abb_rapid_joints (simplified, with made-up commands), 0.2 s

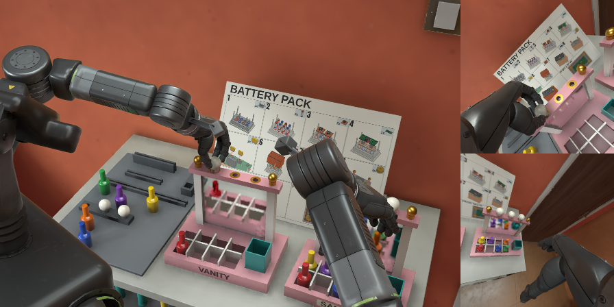R joints 106 63 -73 117 -107 98 -116, 455 -293 344, 0 0 -100, 96 -26 0, 96, tips 15 -12 123, 21 106 124, 4 106 125, -13 107 122, -28 104 102. L joints 111 35 -104 103 65 -73 80, 548 125 240, 3 -1 -100, -99 -11 -3, 19, tips 15 -30 124, 25 -64 125, 5 -63 125, -10 -43 56, -22 -42 51. Torso joints 264. Camera -201 -626 1039, 59 55 -59, 68 -73 -1
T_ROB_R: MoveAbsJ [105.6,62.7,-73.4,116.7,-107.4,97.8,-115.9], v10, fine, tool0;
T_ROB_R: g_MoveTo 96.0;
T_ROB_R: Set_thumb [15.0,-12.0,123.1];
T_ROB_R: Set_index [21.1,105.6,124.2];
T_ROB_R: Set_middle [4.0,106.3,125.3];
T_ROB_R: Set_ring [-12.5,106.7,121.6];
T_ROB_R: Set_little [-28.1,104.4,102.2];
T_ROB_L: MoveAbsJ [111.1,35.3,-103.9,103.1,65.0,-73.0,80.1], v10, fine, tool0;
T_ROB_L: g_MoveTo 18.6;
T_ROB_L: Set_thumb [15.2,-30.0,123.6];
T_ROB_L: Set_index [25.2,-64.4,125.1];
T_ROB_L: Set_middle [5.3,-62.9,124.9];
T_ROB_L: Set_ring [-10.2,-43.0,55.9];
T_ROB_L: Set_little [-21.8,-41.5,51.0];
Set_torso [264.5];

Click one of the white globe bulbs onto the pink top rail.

T_ROB_R: MoveAbsJ [105.8,62.6,-73.3,116.5,-107.3,98.0,-116.0], v10, fine, tool0;
T_ROB_L: MoveAbsJ [110.7,35.0,-104.0,102.6,66.1,-73.3,79.2], v30, fine, tool0;
T_ROB_L: g_MoveTo 3.3;
T_ROB_L: Set_thumb [20.4,-69.4,104.7];
T_ROB_L: Set_index [21.3,-45.3,117.9];
T_ROB_L: Set_middle [5.1,-42.6,115.5];
T_ROB_L: Set_ring [-10.4,-43.2,55.4];
T_ROB_L: Set_little [-21.2,-40.9,51.8];
Set_torso [263.6];
